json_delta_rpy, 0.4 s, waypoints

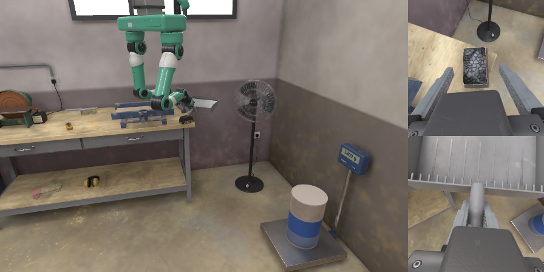R 222 -100 1125, 66 30 -69, 42 -91 0, 22. L 374 218 1022, 62 -2 -78, -6 -100 -2, 80. Base. Camera -868 -1396 1682, 62 67 -41, 73 -68 -1

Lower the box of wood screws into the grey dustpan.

{"right": {"position": {"x": 0.1, "y": 0.4, "z": 0.6}, "rotation": {"roll": 0.2, "pitch": -0.5, "yaw": 0.0}, "grip": 0.01}, "left": {"position": {"x": 41.2, "y": 3.4, "z": -90.7}, "rotation": {"roll": -0.6, "pitch": 8.1, "yaw": -2.4}}}
